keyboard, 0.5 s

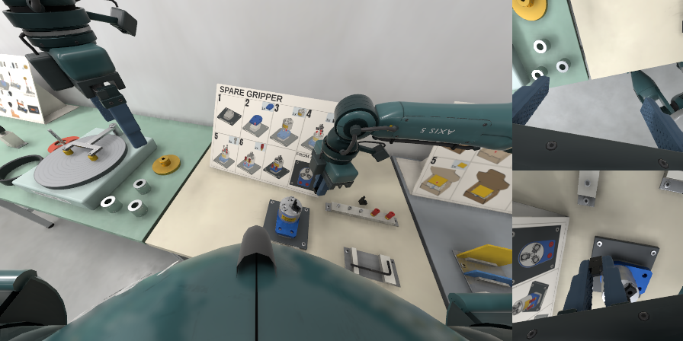R 169 367 268, 0 100 1, 14 1 -99, 13. L -239 172 262, -2 100 0, 76 1 -65, 110. Base. Head 0 48. Camera 1346, 0 74 67, 100 0 0

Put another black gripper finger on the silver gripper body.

R> a81 r10 s31 q6 x13
